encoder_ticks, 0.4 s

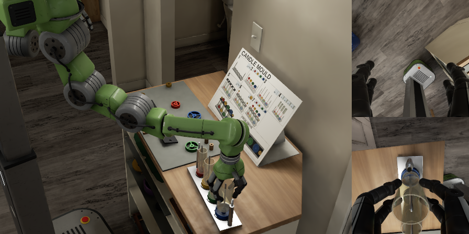R joints 54 16 46 37 138 123 -81, 388 -614 118, 0 1 -100, -97 26 0, 30, tips 19 -22 146, 18 24 146, -18 25 146, -18 -24 146. L joints 45 -20 91 48 105 165 -172, 363 478 250, 0 0 -100, 61 -79 0, 126, tips 18 74 147, 18 -74 147, -18 -74 147, -18 74 147. Torso joints 843. Base. Camera -302 -1359 1200, 44 66 -61, 83 -55 0
2658,2226,2574,2466,3616,3443,1125,30,19,-22,146,18,24,146,-18,25,146,-18,-24,146,2560,1816,3081,2590,3242,3922,88,126,18,74,147,18,-74,147,-18,-74,147,-18,74,147,843,0,0,2048

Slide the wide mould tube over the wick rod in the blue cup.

2656,2219,2579,2471,3614,3446,1126,15,19,-13,143,18,10,142,-18,11,142,-18,-10,142,2560,1817,3081,2590,3242,3922,88,126,18,74,147,18,-74,147,-18,-74,147,-18,74,147,843,0,0,2048
